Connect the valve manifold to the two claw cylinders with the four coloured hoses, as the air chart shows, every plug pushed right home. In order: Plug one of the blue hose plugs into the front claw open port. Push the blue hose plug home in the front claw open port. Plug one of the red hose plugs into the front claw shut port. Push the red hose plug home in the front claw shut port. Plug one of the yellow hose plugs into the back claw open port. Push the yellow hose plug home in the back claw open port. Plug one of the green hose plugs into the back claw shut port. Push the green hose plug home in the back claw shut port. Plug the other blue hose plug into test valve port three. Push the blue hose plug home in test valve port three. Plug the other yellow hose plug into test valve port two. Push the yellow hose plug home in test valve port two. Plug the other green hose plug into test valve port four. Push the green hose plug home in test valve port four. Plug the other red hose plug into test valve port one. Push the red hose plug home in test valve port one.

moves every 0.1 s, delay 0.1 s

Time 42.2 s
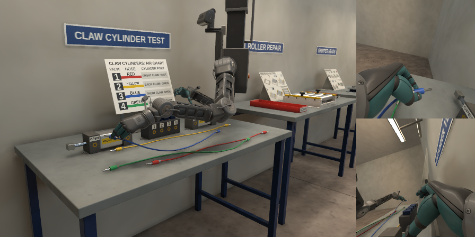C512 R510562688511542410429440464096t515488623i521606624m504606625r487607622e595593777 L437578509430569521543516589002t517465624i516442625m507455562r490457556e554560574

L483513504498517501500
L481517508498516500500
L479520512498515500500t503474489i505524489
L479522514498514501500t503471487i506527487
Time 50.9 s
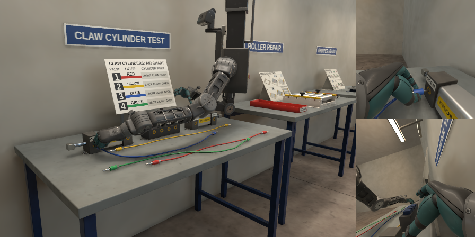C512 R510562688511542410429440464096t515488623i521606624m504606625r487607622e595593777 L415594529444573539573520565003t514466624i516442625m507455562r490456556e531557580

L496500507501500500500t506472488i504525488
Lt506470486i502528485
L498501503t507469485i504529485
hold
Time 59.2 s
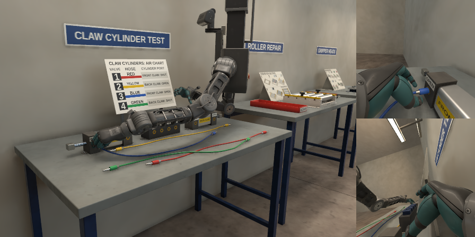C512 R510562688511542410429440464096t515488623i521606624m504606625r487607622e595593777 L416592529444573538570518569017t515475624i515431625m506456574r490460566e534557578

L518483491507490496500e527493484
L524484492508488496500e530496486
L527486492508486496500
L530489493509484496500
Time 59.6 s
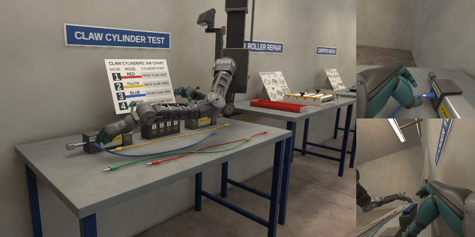C512 R510562688511542410429440464096t515488623i521606624m504606625r487607622e595593777 L423586526443573537561508578017t515475624i515431625m506456574r490460566e544555573

L532491493509484497500
L534494493508483498500
L535496493507483498500
L536498494507483499500
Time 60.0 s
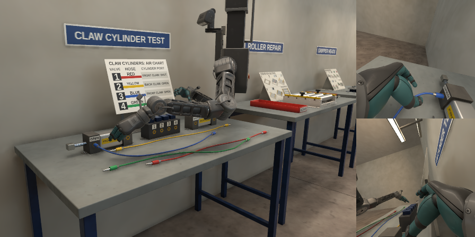C512 R510562688511542410429440464096t515488623i521606624m504606625r487607622e595593777 L436582522438571531541496591017t515475624i515431625m506456574r490460566e557558572

L536500495506482500500
L536503496505482500500e524516513
L536504496504482500500e522515514
L536505496502481500500e520517516
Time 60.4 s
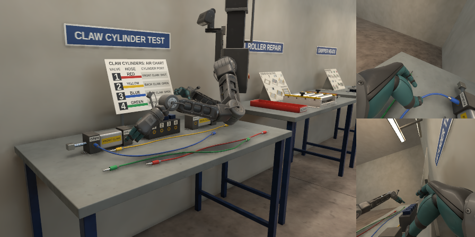C512 R510562688511542410429440463096t515488623i521606624m504606625r487607622e595593777 L452582520431570520516487598017t515475624i515431625m506456574r490460566e567565577

L535506497501481501500e518517518
L534508498500482501500
L533509497499482500500
L531510498498481499500
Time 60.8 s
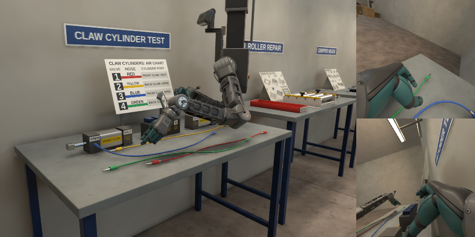C512 R510562688511542410429440463096t515488623i521606624m504606625r487607622e595593777 L469584517427569499485486598017t515475624i515431625m506456574r490460566e577574587

L528511498497482499500
L525513499496482498500e505511517
L522514499495482497500e502510514
L516514498495485497500
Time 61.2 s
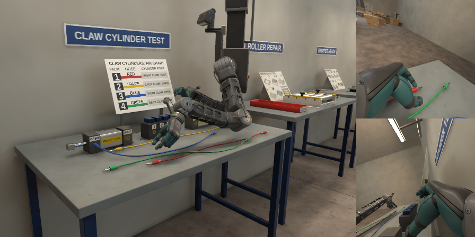C512 R510562688511542410429440464096t515488623i521606624m504606625r487607622e595593777 L481589515432569476459491591017t515475624i515431625m506456574r490460566e579579595

L510514498496487497500
L504512499497490497500
L501509499498493498500
L500505499
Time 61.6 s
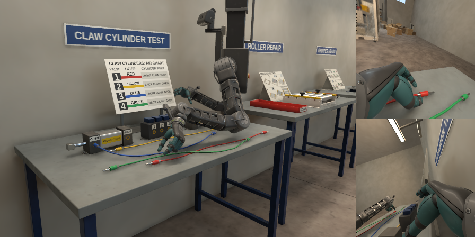C512 R510562688511542410429440464096t515488623i521606624m504606625r487607622e595593777 L485595514441570461443498582017t515475624i515431625m506456574r490460566e576582598

L500502500499499499500
hold
hold
hold
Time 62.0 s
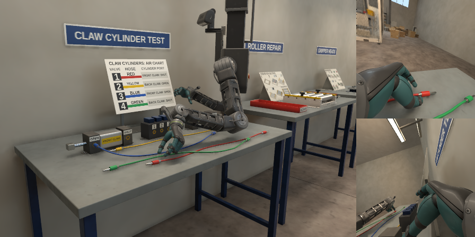C512 R510562688511542410429440464096t515488623i521606624m504606625r487607622e595593777 L485595514442570459442500581017t515475624i515431625m506456574r490460566e576582598

L493505491500502500500
L487510483500503500500
L487512485500503500500e491495491
L491513492e494497495
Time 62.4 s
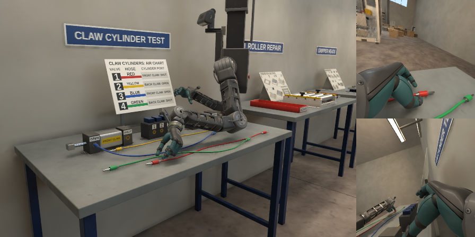C512 R510562688511542410429440464096t515488623i521606624m504606625r487607622e595593777 L483598510441570460444500583017t515475624i515431625m506456574r490460566e574582596

L497513497500500500500e497500500
L499509500
L500504500
L500503500t499498500
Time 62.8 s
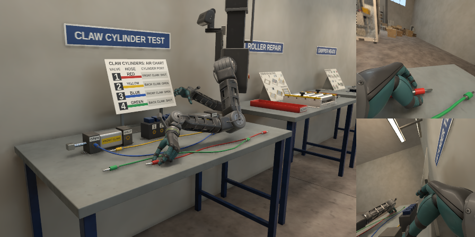C512 R510562688511542410429440464096t515488623i521606624m504606625r487607622e595593777 L480602508441570460444500583017t516475624i515431625m506456574r490460566e572581595

Lt500492498i501506499m500500499r500500499
Lt500486497i502511498m500500497r500500497
L500502501t500482495i502517495
L500500501t501477492i503522492m500500497r500500497
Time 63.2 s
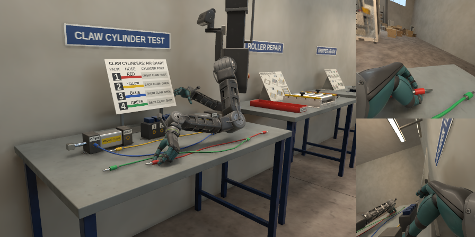C512 R510562688511542410429440464096t515488623i521606624m504606625r487607622e595593777 L480603508441570460444500583004t517466622i516438624m507456572r490460564e572581595

L500498500m500500497r500500497
Lt500488496i502512496m500500497
Lt500493498i501507498m500500497r500500497
Lm500500497r500499497
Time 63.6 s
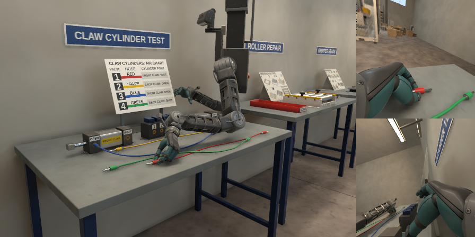C512 R510562688511542410429440464096t515488623i521606624m504606625r487607622e595593777 L480602508441570461444500583002t516464623i516439624m507456569r490460561e572581595

Lt501493498m500500497
Lt501490497i501510497m500500497r500499498
hold
Lm500499498r500499498
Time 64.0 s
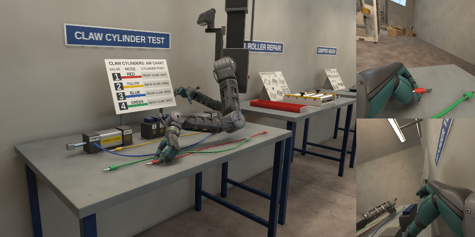C512 R510562688511542410429440464096t515488623i521606624m504606625r487607622e595593777 L480602508441570461444500583002t516465623i516439624m507456564r490459557e572581595

R500496500e500496500 L500496500e501496499
R500489500e500489500 L500489500e501489499
R500482500e500482500 L500482500e500482500
R500476500e499479500 L500476500e500479500
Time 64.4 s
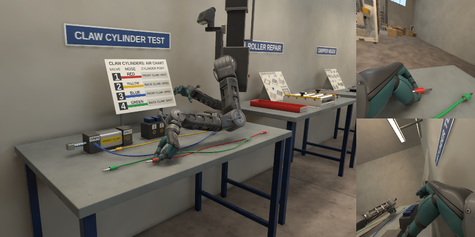C512 R510559688511542410429440464096t515488623i521606624m504606625r487607622e595591777 L480599508441570461444500583003t516465623i516439624m507455563r490458556e572579595

R500473500e497479500 L500473500e500478499
R500476500e498479500 L500476500e500479499
R500480500e500479500 L500479500e500479500
R500480500e500479500 L500479500e500479500
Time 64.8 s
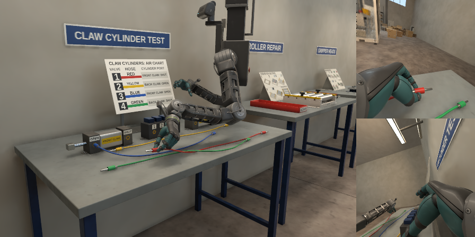C512 R510548688511542410429440463096t515488623i521606624m504606625r487607622e594582777 L480588508441570461444500583003t516465623i516439624m507455563r490458556e572570595

R500480500e500479500 L500480500e500479500
R500479500e500479500 L500479500e500479500
R500479500e500479500 L500479500e500479500
R500480500e500479500 L500480500e500479500
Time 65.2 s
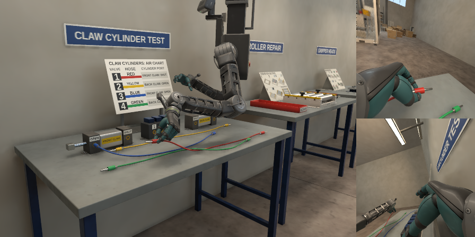C512 R510538688511542410429440464096t515488623i521606624m504606625r487607622e594570777 L480578508441570461444500583003t516465623i516439624m507455563r490458556e572559595

R500482500e501479500 L500482500e500480501
R500487500e503481499 L500487500e500481501
Re503489499
hold
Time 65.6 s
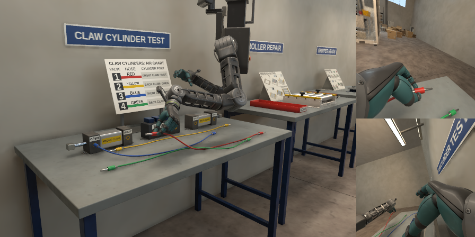C512 R510533688511542410429440464096t515488623i521606624m504606625r487607622e595563777 L480573508441570461444500583003t516465623i516439624m507455563r490458556e572551595

L500500500
hold
hold
hold
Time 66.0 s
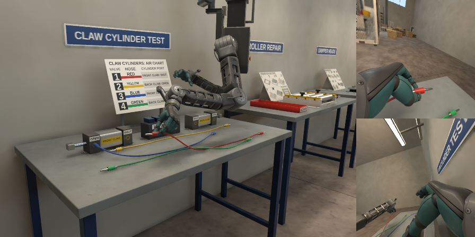C512 R510533688511542410429440464096t515488623i521606624m504606625r487607622e595563777 L480573508441570461444500583003t516465623i516439624m507455563r490458556e572551595

hold
L497502505500504500500
L494506511499508500500
L492509517499511500500
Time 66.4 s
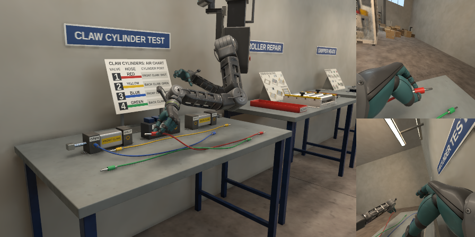C512 R510533688511542410429440464096t515488623i521606624m504606625r487607622e595563777 L479573510439570463448500585003t516465623i516439624m507455563r490458556e573551595

L490511522499514500500
L488512523498516500500
L488512522498518500500t502488497i502511497r500499500e518495498
L489511520499518500500t502490497i502509497e519492494
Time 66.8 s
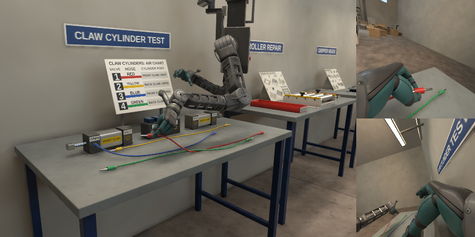C512 R510533688511542410429440464096t515488623i521606624m504606625r487607622e595563777 L474578519433569475467502594003t516465623i516439624m507455563r490458556e578552597

L489509519499518500500t502487496i502513496e516490492
L489509518499518500500t502484494i502516494e514489490
L489509517499519500500t502486495i502514495e513486486
L489508515499519500500t502484494i503515495e511484483
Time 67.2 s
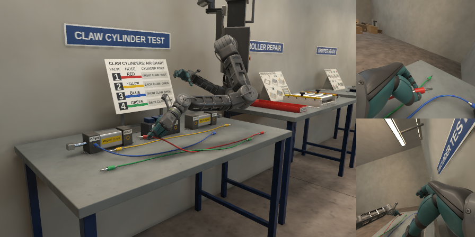C512 R510533688511542410429440464096t515488623i521606624m504606625r487607622e595563777 L469582528428569492493504600002t516464623i516439624m507455563r490457556e585548594

L489507514499518500500t502481493i503518493e508481481
L489507515499518500500t502479491i503521491e505478478
L489507514499518500500t503476489i504524489e502475475
L489507514500518500500t503475488i505525489e498472473
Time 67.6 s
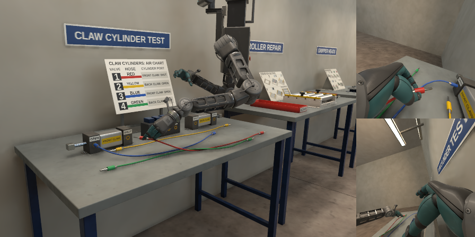C512 R510533688511542410429440464096t515488623i521606624m504606625r487607622e595563777 L465586535429569510520506598002t516464623i516439624m507455563r490457556e588540586

L488507514500519500500t503474488i505526488e493469471
L488507514499519500500e488466470
L488508514499518500500
L487508515500518500500
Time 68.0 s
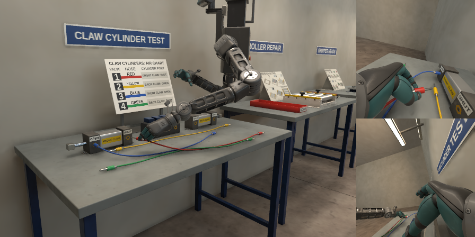C512 R510533688511542410429440464096t515488623i521606624m504606625r487607622e595563777 L460589542434570528546507589001t517463623i516439624m507455563r490457556e586528574

L486508515500518499500t502477490i504524490
L486507514500516499500t502480492i503521492
L487506512500514500500t502481493i503519493
L490505510500510500500t501489497i502511497m500499499
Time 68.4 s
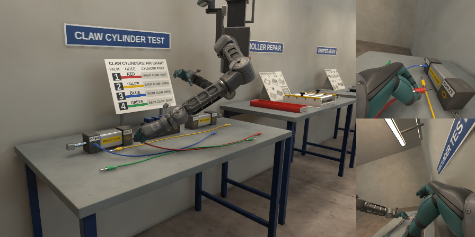C512 R510533688511542410429440464096t515488623i521606624m504606625r487607622e595563777 L455592548443570544566507575001t517464623i516439624m507455563r490457556e574514564

L493504508500507499500t501490497
L496502505499504499500
Lt500489496
hold
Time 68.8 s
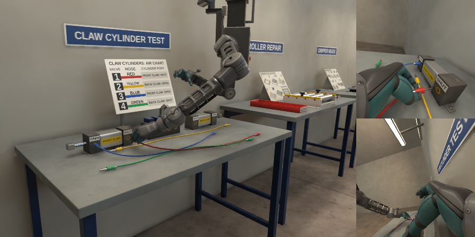C512 R510533688511542410429440464096t515488623i521606624m504606625r487607622e595563777 L452593551448570548573507568003t517465624i516439625m507454562r490457556e565509562

hold
hold
L499501501500502499500
L499501503499503499500
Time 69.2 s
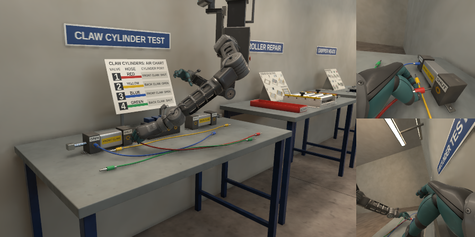C512 R510533688511542410429440464096t515488623i521606624m504606625r487607622e595563777 L453594552449571548573507568003t517464624i516439625m507454562r490457556e565509562

L498500504498504499500
L498500504498504498500
hold
hold
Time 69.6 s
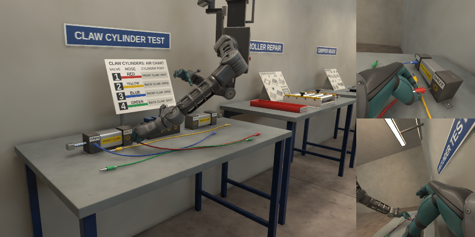C512 R510533688511542410429440464096t515488623i521606624m504606625r487607622e595563777 L452594553452573549576507564003t517464624i516439625m507454562r490457556e562507561

L501501500
hold
hold
hold
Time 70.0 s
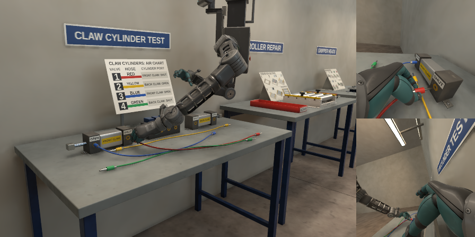C512 R510533688511542410429440464096t515488623i521606624m504606625r487607622e595563777 L452594553452573549576507564003t517464624i516439625m507454562r490457556e562506561

hold
L499500501
L497499503499499499500
L496499504
L496499505
L496500504
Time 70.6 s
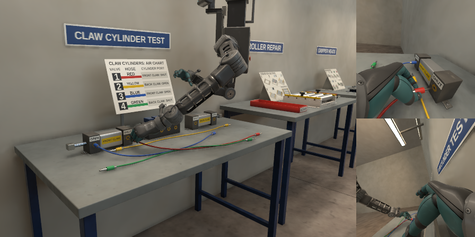C512 R510533688511542410429440464096t515488623i521606624m504606625r487607622e595563777 L451594554453574548576507565003t517464624i516439625m507454562r490457556e562507561

L496500504
L496500504
L497500504
hold
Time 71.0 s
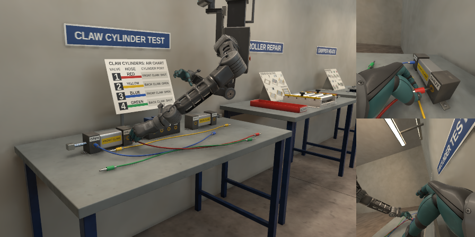C512 R510533688511542410429440464096t515488623i521606624m504606625r487607622e595563777 L449594556453574548576507565003t517464624i516439625m507454562r490457556e562507562

hold
hold
hold
hold
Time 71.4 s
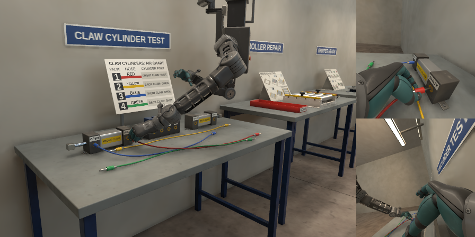C512 R510533688511542410429440464096t515488623i521606624m504606625r487607622e595563777 L449594556453574548576507565003t517464624i516439625m507454562r490457556e562508562

L498500502
L495500504t499488496i501512496m500500501
L494501504t499487495i502514495
L495501504
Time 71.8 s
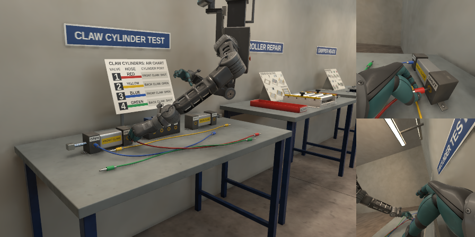C512 R510533688511542410429440464096t515488623i521606624m504606625r487607622e595563777 L448594557453574548576507565003t516464623i515439625m507454562r490457556e561508562

L496500505t502483494i503517494
L496499507t503479492i504519492
L495498507t504476491i504522491
L495498507t504474489i504526489
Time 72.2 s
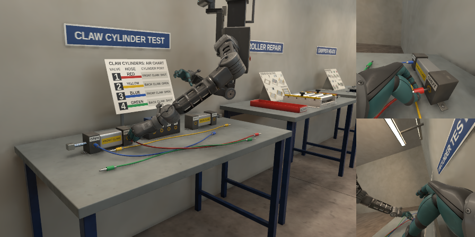C512 R510533688511542410429440464096t515488623i521606624m504606625r487607622e595563777 L448594557453574547576506565002t514464623i517440625m507454563r490457556e561509562

Lt505471487i504528487
L495499507t506470486i505530486
hold
hold
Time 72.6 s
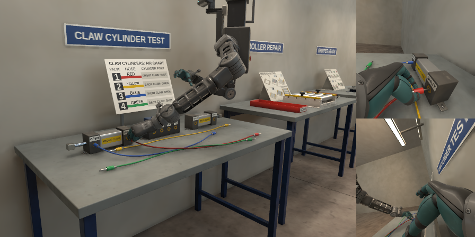C512 R510533688511541410429440464096t515488623i521606624m504606625r487607622e595563777 L447594558453574547575506565002t514464623i516440625m507454563r490457556e561509562

hold
L498500503
L501500499t507470485
L502499500
hold
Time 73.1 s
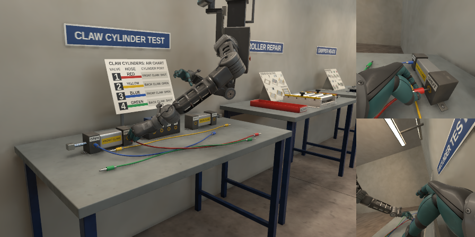C512 R510533688511542410429440464096t515488623i521606624m504606625r487607622e595563777 L448594557453574548576507565001t515463623i517440625m507454563r490457556e561508562

L499499502
L497500504
L496501504t505473488i504527487
L495501504t505471486i505530485
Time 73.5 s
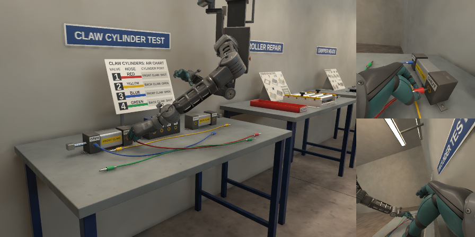C512 R510533688511542410429440464096t515488623i521606624m504606625r487607622e595563777 L448594557453574548576507565001t516463623i517440625m507454563r490457556e561509562

L495499505t506470486
L496498506
L496498507i506529485
L496498507
